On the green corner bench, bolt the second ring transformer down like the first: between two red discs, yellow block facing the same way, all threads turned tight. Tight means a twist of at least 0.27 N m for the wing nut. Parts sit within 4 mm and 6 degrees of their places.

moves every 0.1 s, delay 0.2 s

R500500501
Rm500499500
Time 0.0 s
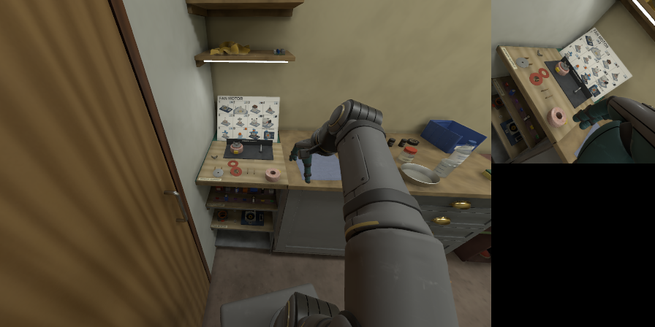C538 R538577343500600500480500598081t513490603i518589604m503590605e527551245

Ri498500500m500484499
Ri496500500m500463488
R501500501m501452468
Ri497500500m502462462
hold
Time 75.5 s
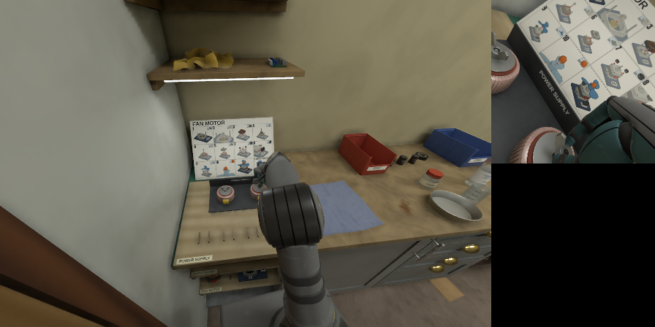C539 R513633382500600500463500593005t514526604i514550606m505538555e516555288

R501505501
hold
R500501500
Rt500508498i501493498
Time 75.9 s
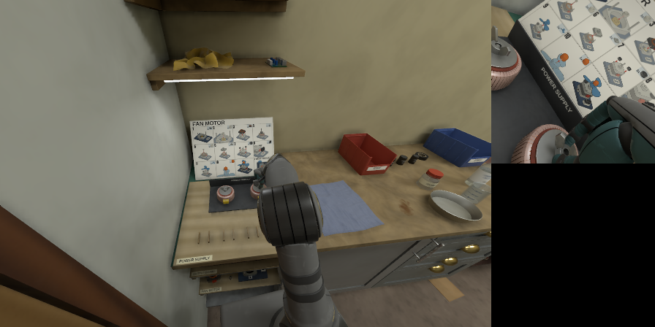C538 R514635382500600500463500593005t514526604i514549606m505538555e516555289

Rt500509498i501491498
Rt500510497i501490497m500500499
R500501500500506500500t500512497i501488496
R501501500500517500500t501513496i502487495m500500498
R501501500500526500500
R501501501500531500500e467508490
R502501501500533500500
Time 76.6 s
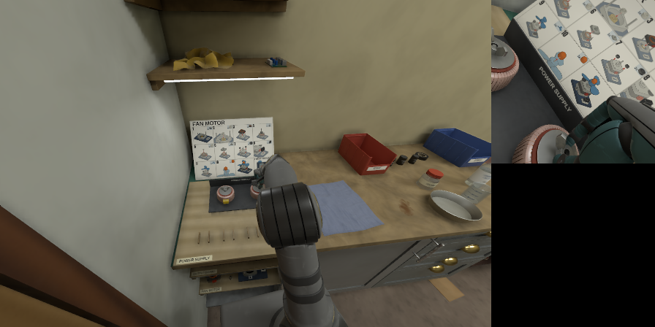C538 R513635382500600500474500597005t513526604i513549606m506538554e514555287

R502501501500533500500
R502500500500527499500t501506498i500494498
R501499500500516499500t501500500i499500500
R501496500t500499500i500501500
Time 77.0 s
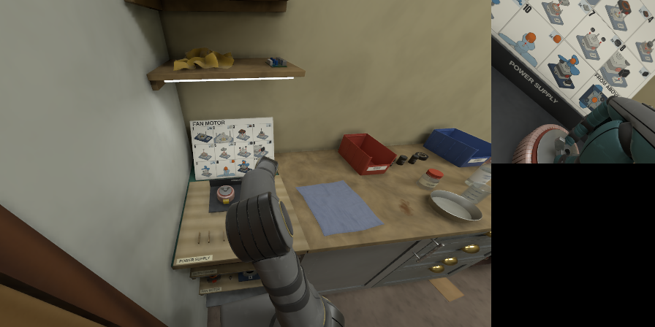C538 R514635383499600500512500599004t512526604i514549606m506538553e499561284

R502492499500502500500t500498500i500501500
R506491496500498500500t501498500i501502500
R512493493500493500500t501497500i500502500
R515497488500488500500t501492500i500511499m500499504
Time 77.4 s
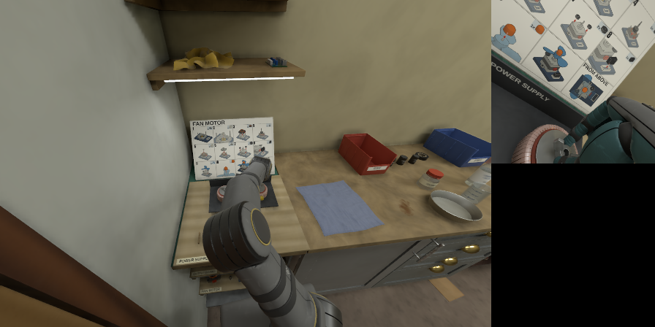C539 R514633382500600500522500598008t512524604i513552606m506538553e497562282

R514499482500486500500t500489500i499513499m500499503
R508499478500485500500t500492500m500500505
R500500476500485500500i499506499m500500505
R494500480500485500500m500500505
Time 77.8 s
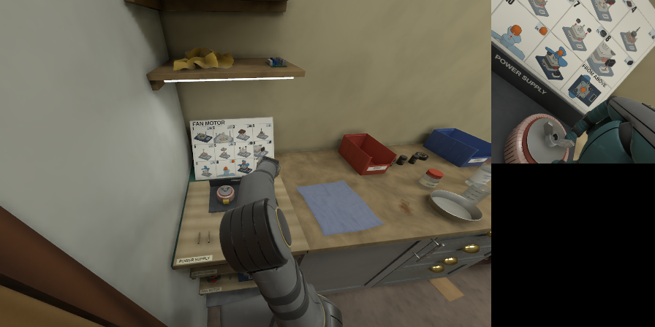C539 R518632377500600500508500600021t513516604i513563606m506537556e508555279

R488500486500486500500m500500504
R484500494499486500500i500495500
R483500502499485500500i501493500m500500502
R485500510499485501500i502493500
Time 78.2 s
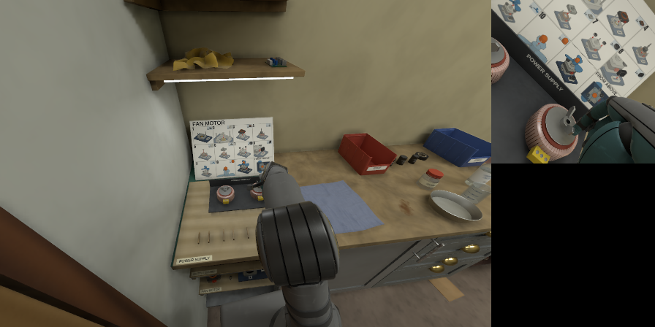C539 R516632371500600501490499599027t513514604i511570605m506537561e517551275

R488501516500485501500i502494500
R496501521500485500500i502498501
R504501522500485500500i501501501
R512501520500485500500i500503501
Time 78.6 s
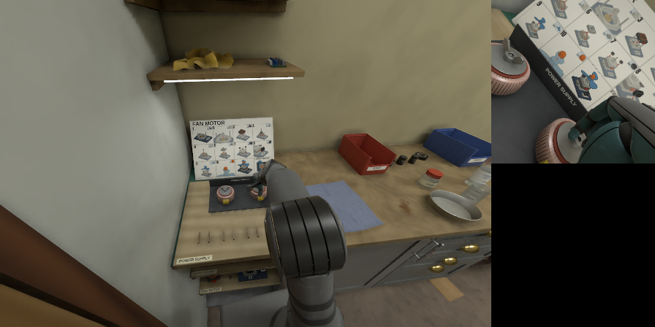C538 R511632374500600500475500597023t513514604i513561604m506537562e517552279

R518500516500485500500i500505501
R522500510500485500500i499506501
R525500503500485500500i499506500
R524500496500486500500i498506500
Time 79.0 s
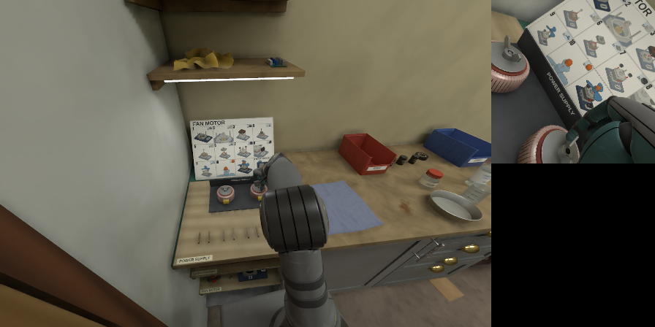C538 R515632381500600500455500589022t513514604i514560605m506537563e518555289

R520500489500486500500
R513500484500486500500
R506500482500486500500i499497500
R498500483499486500500i500495499
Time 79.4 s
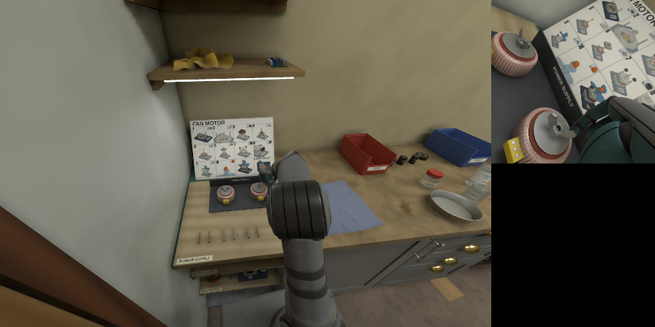C539 R522632379500600500439500579027t513514604i513570606m506537563e522555290

R491500486499485500500i501493499
R485500491499485500500i501492499
R482500498500485500500i502493500e493505508
R482501506500485500500i502495500
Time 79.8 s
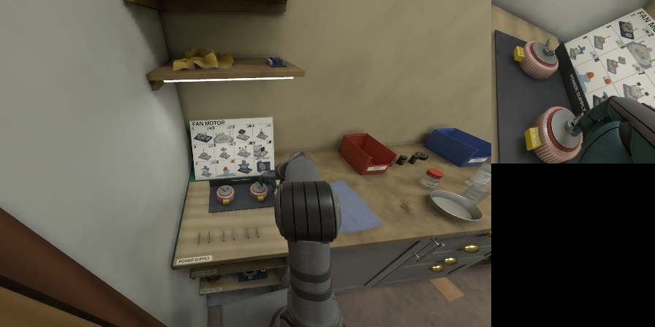C539 R521632374500600501426500568026t513514604i511568605m506537563e523554289

R485501515500485500500
R491501521499485500500i501502501
R498501524499485500500i500504501
R506501523500485500500i500506501
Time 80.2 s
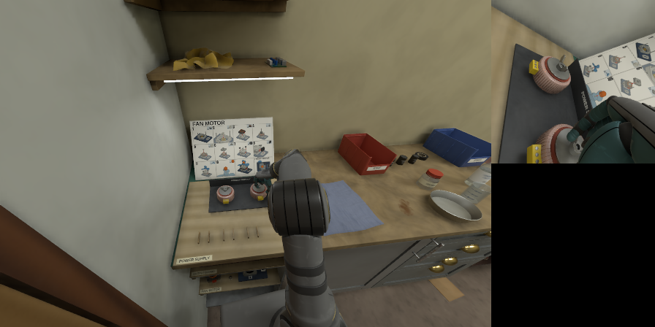C538 R515632376500600501415500553021t513514604i513559604m506537563e520558296

R513501520500486500500i499506501
R519500514500486500500i499507501
R522500508500486500500i499505500
R523500500500486500500i499502500
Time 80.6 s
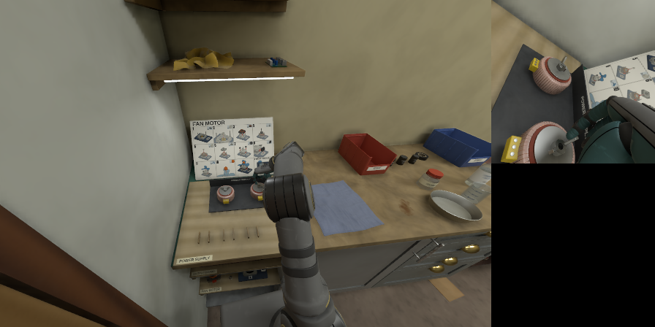C538 R517632384500600500407500536024t513514604i514564606m506537563e521566306

R521500493500486500500
R515500488500486500500i499497500
R508500484500485500500i499494500
R500500483500485500500i500493500
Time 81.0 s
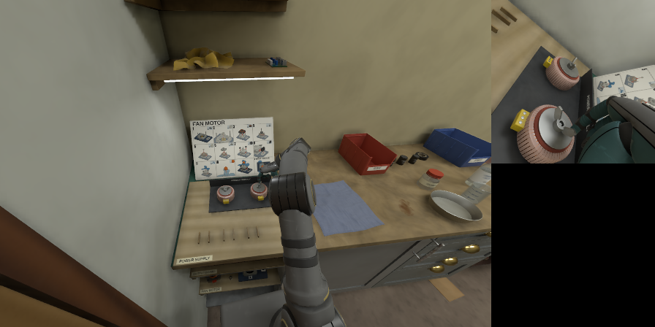C539 R524633383500600500402500519027t513514604i512571606m506537563e525568310

R492500484500485500500i501492499
R486500488500485499500i502491499
R481500494500485499500
R481500504500485499500i501499500
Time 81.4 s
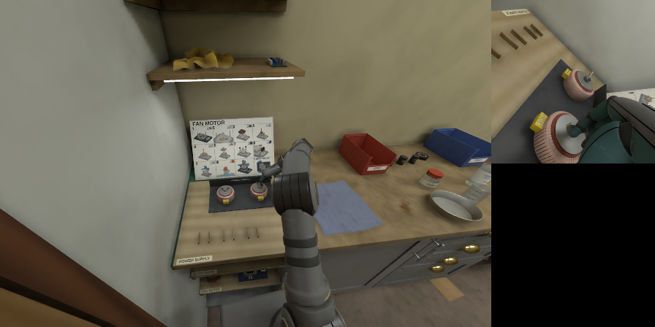C539 R524633379499600500400499503025t513514604i511566605m506537563e525568309

R483501513499485500500i501502501
R489501515499488500500i501504501
R494501511500493500500i500506501
Ri499507501
